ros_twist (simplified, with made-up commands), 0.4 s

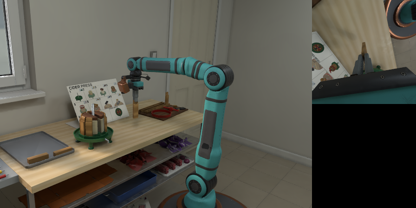R 564 79 210, -1 -1 -100, -100 7 1, 6. Base. Camera -733 1117 671, 70 -66 -28, -68 -74 4

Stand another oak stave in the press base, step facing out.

twist: {linear: {x: -0.101, y: 0.262, z: 0.015}, angular: {x: -0.01, y: 0.00, z: -0.14}}
gripper: {position: 0.006}
cmd_vel: {linear: {x: 0.000, y: 0.000}, angular: {z: 0.000}}
